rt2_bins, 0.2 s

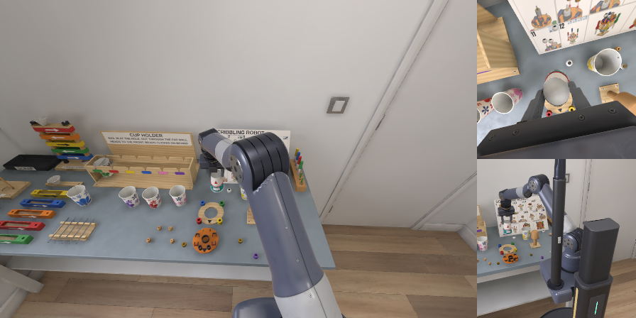R 605 286 943, 21 1 -98, 6 -100 1, 49. Base. Camera 26 158 1528, 76 3 -65, 5 -100 0

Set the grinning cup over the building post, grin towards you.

0 112 100 144 128 128 128 145 128 128 128
